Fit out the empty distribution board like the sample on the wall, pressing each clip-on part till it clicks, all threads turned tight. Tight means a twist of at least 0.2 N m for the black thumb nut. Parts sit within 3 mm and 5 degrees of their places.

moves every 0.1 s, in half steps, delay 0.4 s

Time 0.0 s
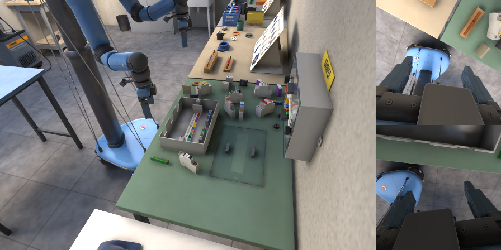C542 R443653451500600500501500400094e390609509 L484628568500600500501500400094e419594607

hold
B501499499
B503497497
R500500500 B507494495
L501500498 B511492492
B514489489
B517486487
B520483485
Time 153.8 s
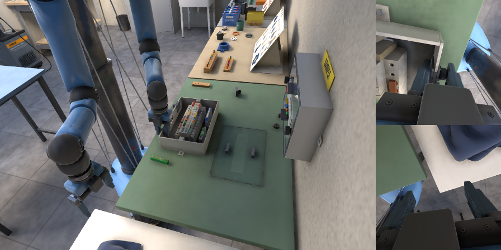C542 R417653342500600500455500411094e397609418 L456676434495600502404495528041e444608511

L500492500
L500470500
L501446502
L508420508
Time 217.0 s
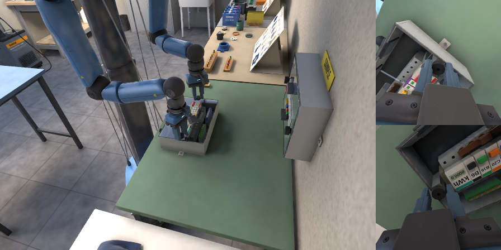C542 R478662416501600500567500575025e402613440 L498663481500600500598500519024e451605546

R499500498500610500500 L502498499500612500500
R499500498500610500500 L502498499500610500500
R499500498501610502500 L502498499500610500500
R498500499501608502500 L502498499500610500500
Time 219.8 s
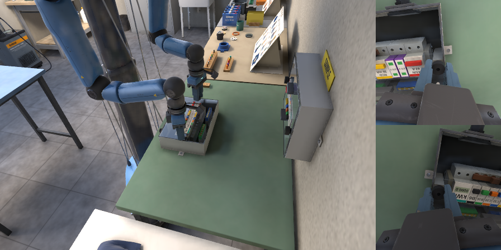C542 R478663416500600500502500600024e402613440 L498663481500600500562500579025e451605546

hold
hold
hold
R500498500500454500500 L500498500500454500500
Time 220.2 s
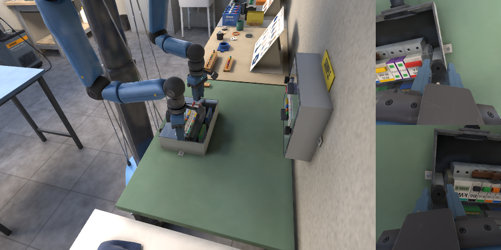C542 R478663416500600500502500600032e402613440 L498663481500600500563500578031e451605545

R500498500500410500500 L500498500500408500500
R500500500500394500500 L498500501500394500500
R500500500500392500500 L498500501500392500500
R500500500500392500500 L500500500500392500500
R500500500500392500500 L500498500500392500500
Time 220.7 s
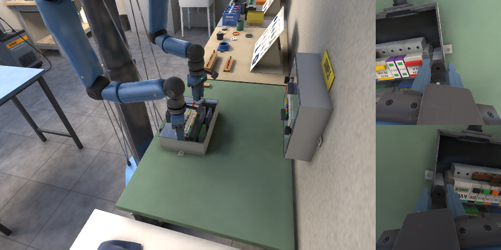C542 R478662416500600500479500598032e402613440 L498662481500600500542500591031e451605546

R500500500500390500500 L500498500500390500500
R500498500500392500500 L500500500500392500500
R500498500500392500500 L500500500500392500500
R500500500500392500500 L500500500500392500500
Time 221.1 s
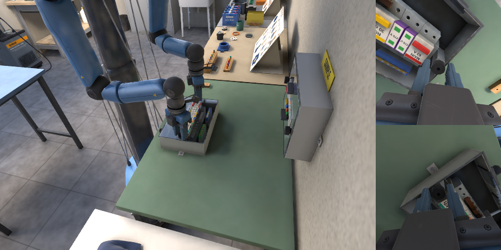C542 R478663416500600500414500552032e402613440 L498663481500600500463500593031e451605546

R500500500500392500500 L500500500500392500500
R500500500501392502500 L500500500500390500500
R500500500501392502500 L500500500500390500500
R500500500500392500500 L500500500500392500500
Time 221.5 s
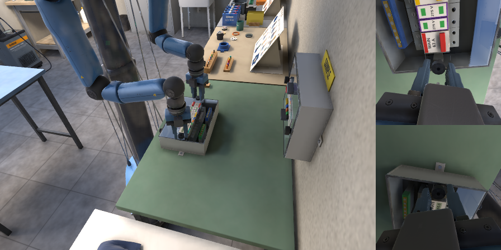C542 R478662416500600500404500473032e402613440 L498662481500600500407501537031e451605546

R500498500500390500500 L500498500498392501500
R500498500500390500500 L500498500498392501500
R500500500500392500500 L500500500501392502500
R498500501500392500500 L500500500501392502500
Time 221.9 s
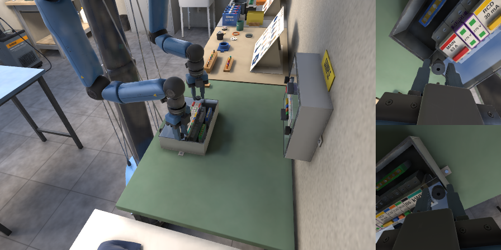C542 R478663416500600500454500411032e402613440 L498663481501600500410501456031e451605546

R500500500500392500500 L500500500500392500500
R500500500500392500500 L500500500500392500500
R500500500500392500500 L500500500500392500500
R500498500500392500500 L500498500500390500500
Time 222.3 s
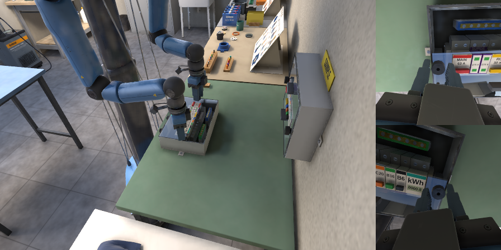C542 R478663416500600500534500406032e402613440 L498662481500600500470500405031e451606545

R500498500500392500500 L498498501500392500500
R500500500500392500500 L498500501500392500500
R500500500500392500500 L500500500500392500500
R500500500500392500488 L500500500500392500500
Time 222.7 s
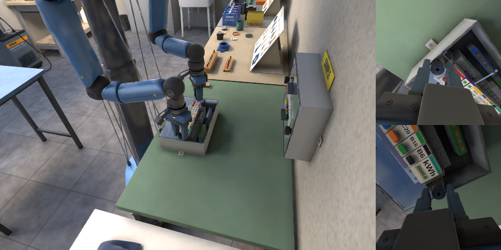C542 R478663416500600500592500461032e402613440 L498663481500600500549500413031e451605545

R500500500500392500500 L500500500500392500500
R500500500500406500500 L500500500500400500482
R500498500500482500500 L500500500500436500500
R500498500500564500500
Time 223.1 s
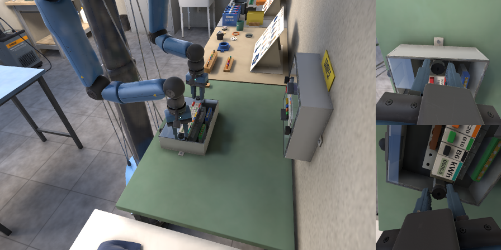C542 R478662416500600500591500540032e402613440 L498662481500600500597500477031e451605546

R500500500500602500500
R500500500500608500500
R500500500500610500495
R500500500500610500500
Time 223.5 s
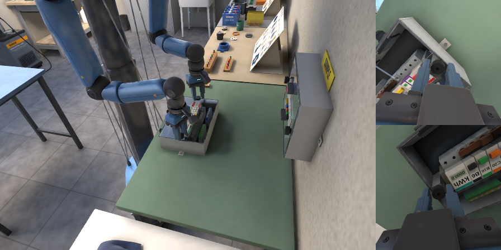C542 R478663416500600500572500570025e402613440 L498663481500600500594500535027e451605546

R500500500500608500500
R500498500500608500500
R500498500500608500500
R500498500500610500500
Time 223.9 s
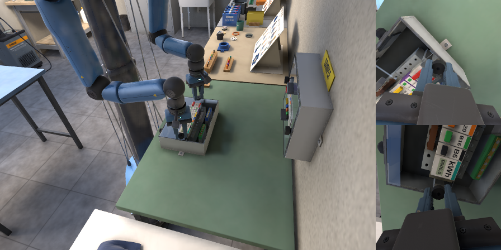C542 R478663416500600500600500495024e402613440 L498663481500600500594500535023e451605545

R500498500500610500500
R500498500500608500500
R500498500500608500500
R500498500500608500500
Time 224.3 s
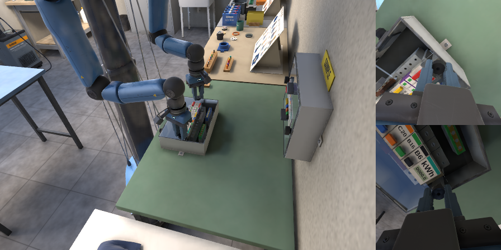C542 R478663416500600500565500424024e402613440 L498663481500600500594500535023e451605546

R500498500500610500500
R500498500500610500500
R500498500500608500500
R500498500500608500500
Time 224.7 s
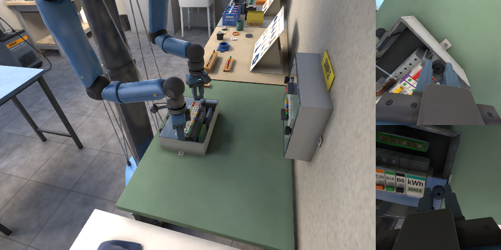C542 R478663416500600500488500401024e402613440 L498663481500600500594500535023e451605546

R500498500500610500500
R500498500500608500500
R500498500500608500500
R500498500500610500500
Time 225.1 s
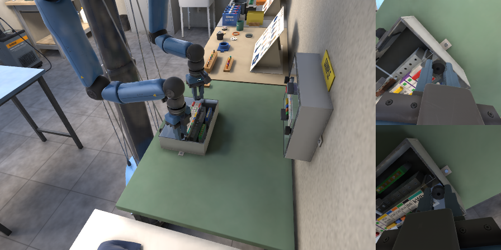C542 R478663416500600500419500441024e402613440 L498663481500600500594500535023e451605546

R500498500500610500500
R500498500500608500500
R500498500500608500500
R500498500500608500500
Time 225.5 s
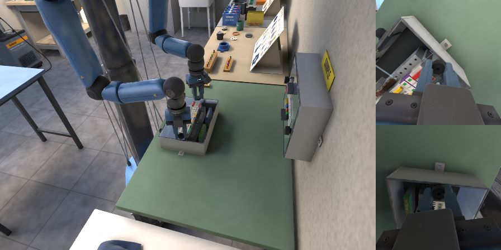C542 R478663416500600500402500519024e402613440 L498663481500600500594500535023e451605546

R500498500500610500500
R500498500500602500510
R500498500500560500507
hold
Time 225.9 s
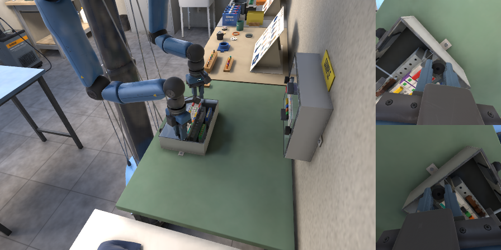C542 R478663416500600500447500585024e402613440 L498663481500600500594500535023e451605546

hold
hold
hold
hold
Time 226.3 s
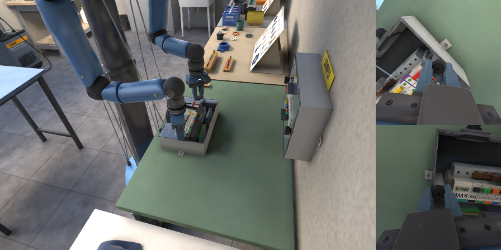C542 R478663416500600500502500600031e402613440 L498663481500600500594500535023e451605546

hold
L500498500500544500500
L500498500500590500500
L502498499499606498500
L502498499499606498500
L502498499499608498500
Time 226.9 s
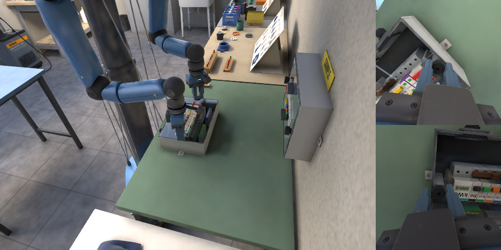C542 R478663416500600500502500600031e402613440 L498663481500600500595500531023e451605546

L502498499499608498500
L502498499499606498500
L502498499499608498500
L502498499499608498500
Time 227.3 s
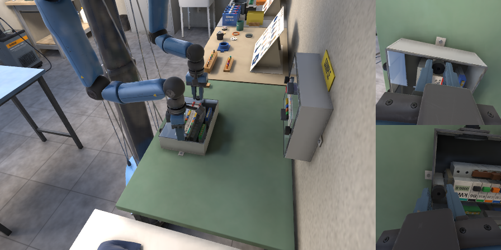C542 R478662416500600500502500600031e402613440 L498663481500600500589500454023e451605546

L502498499499608498500
L502498499500608500500
L502498499500604500500
L502498499498588501500
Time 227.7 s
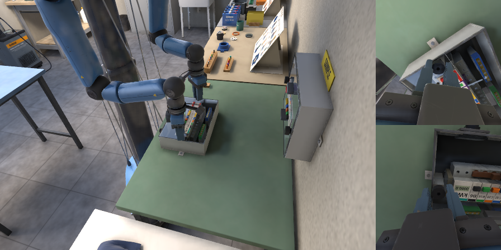C542 R478663416500600500502500600031e402613440 L498663481500600500527500404023e451605546

L502498499498572501500
L501498498499564498500
L501498498499562498500
L501498498498562501500
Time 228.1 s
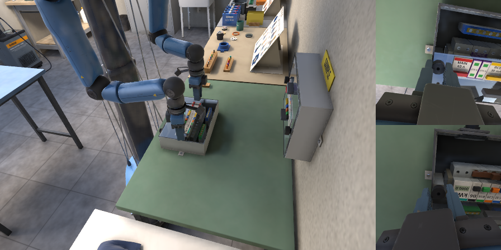C542 R478662416500600500502500600031e402613440 L498663481500600500451500413023e451605546

L501498498498564501500
L501498498500564500500
L501498498500562500500
L501498498498562501500
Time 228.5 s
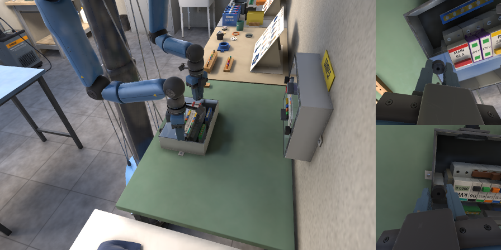C542 R478662416500600500502500600031e402613440 L498663481500600500416500446023e451605546

L501498498498562501500
L501498498498562501500
L501498498498562501500
L501498498500562500500
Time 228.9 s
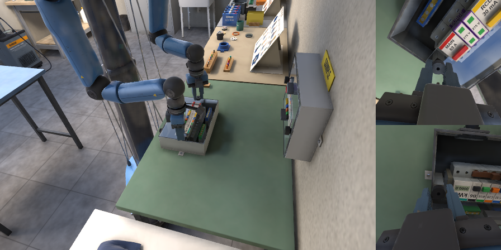C542 R478662416500600500502500600031e402613440 L498663481500600500400500491023e451605546

L501498498500562500500
L501498498498562501500
L501498498498562501500
L501498498500562500500
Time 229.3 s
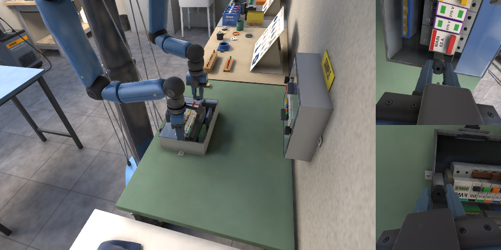C542 R478662416500600500502500600031e402613440 L498663481500600500407500538023e451605546

L499498498500562500500
L499498498500562500500
L499498498500562500500
L499498498500562500500
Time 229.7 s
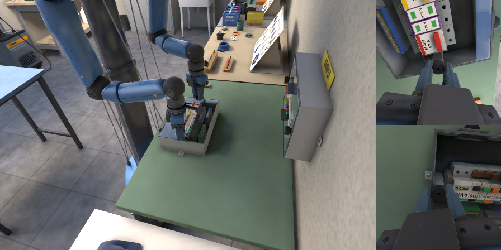C542 R478662416500600500502500600031e402613440 L498663481500600500435500576023e451605546

L499498498498564501500
L499498498498564501500
L500500500500492500500
hold
